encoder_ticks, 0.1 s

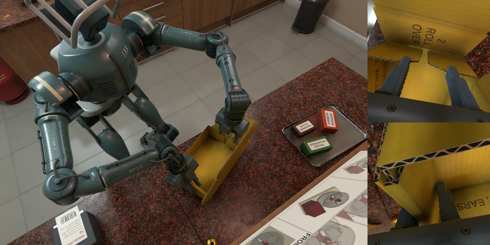R joints 86 33 -97 100 56 -70 74, 561 -113 36, 52 3 -85, -1 100 2, 24. L joints 90 23 -87 71 90 -92 -42, 554 117 82, -1 -1 -100, 100 -1 -1, 53. Torso joints 261. Base. Camera 712 -310 849, -37 41 -84, 79 62 -5
3029,2428,949,3181,2683,1255,2887,24,3071,2308,1053,2860,3072,1000,1570,53,261,0,0,2048

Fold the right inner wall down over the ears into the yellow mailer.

3028,2429,944,3178,2681,1246,2888,16,3059,2302,1047,2843,3073,1002,1562,56,261,0,0,2048
